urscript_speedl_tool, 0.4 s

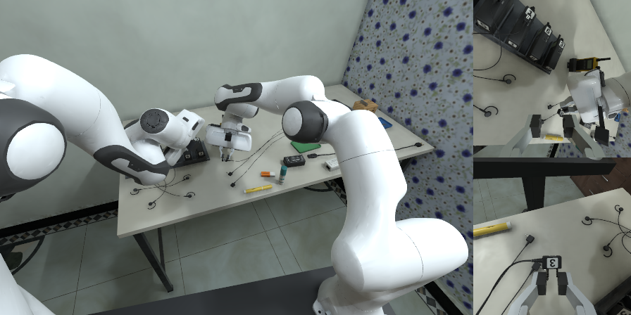R -47 668 722, -19 65 -73, -98 -15 12, 13. L -178 553 666, 12 78 62, 57 -56 60, 26. Camera 760, 0 68 73, 100 0 0

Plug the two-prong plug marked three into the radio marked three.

speedl(in_tool([0.053, -0.042, -0.075, -0.42, 0.46, 0.35]), a=5) # right
rq_move(255) # right
speedl(in_tool([-0.136, 0.113, 0.005, -0.12, 0.03, -0.16]), a=5) # left
rq_move(172) # left
